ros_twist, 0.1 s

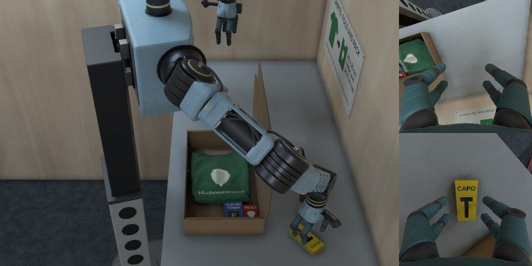R 403 -329 52, 0 0 -100, -93 -37 0, 60, tips 19 -38 131, 19 38 131, -19 38 131, -19 -38 131. L 343 331 359, 0 0 -100, 51 86 0, 69, tips 18 42 131, 19 -42 131, -19 -43 131, -19 43 131. Base. Camera -129 -1113 1222, 19 73 -66, 97 -26 -1

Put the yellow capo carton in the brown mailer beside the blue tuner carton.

right_twist: {linear: {x: 0.005, y: 0.002, z: -0.058}, angular: {x: 0.00, y: 0.00, z: 0.00}}
right_gripper: {position: 0.057}
right_thumb: {thumb_x: 0.000, thumb_y: 0.000, thumb_z: 0.000}
right_index: {index_x: 0.000, index_y: 0.000, index_z: 0.000}
right_middle: {middle_x: 0.000, middle_y: 0.000, middle_z: 0.000}
right_ring: {ring_x: 0.000, ring_y: 0.000, ring_z: 0.000}
left_twist: {linear: {x: 0.000, y: 0.000, z: 0.000}, angular: {x: 0.00, y: 0.00, z: 0.00}}
left_gripper: {position: 0.069}
left_thumb: {thumb_x: 0.000, thumb_y: 0.000, thumb_z: 0.000}
left_index: {index_x: 0.000, index_y: 0.000, index_z: 0.000}
left_middle: {middle_x: 0.000, middle_y: 0.000, middle_z: 0.000}
left_ring: {ring_x: 0.000, ring_y: 0.000, ring_z: 0.000}
cmd_vel: {linear: {x: 0.000, y: 0.000}, angular: {z: 0.00}}
